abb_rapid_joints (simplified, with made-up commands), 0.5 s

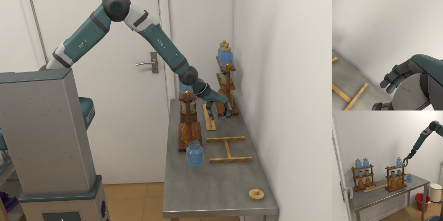R joints 80 43 103 -4 9, 184 -594 249, 10 -1 -100, 4 -100 1, 29, tips 15 25 124, 23 68 125, 6 69 125. Torso joints 781. Base. Camera -968 -463 847, 90 6 -43, 3 -100 -9
MoveAbsJ [80.1,43.0,103.2,-4.2,9.2], v10, fine, tool0;
g_MoveTo 28.8;
Set_thumb [15.4,24.8,124.3];
Set_index [23.5,68.5,125.5];
Set_middle [6.3,68.8,125.1];
Set_torso [781.2];
Set_base [0.0,0.0,0.0];

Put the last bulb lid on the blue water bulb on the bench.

MoveAbsJ [90.2,59.0,89.5,-6.8,13.4], v300, fine, tool0;
g_MoveTo 29.8;
Set_thumb [15.5,24.1,124.5];
Set_index [23.5,68.8,125.6];
Set_middle [6.5,69.2,125.8];
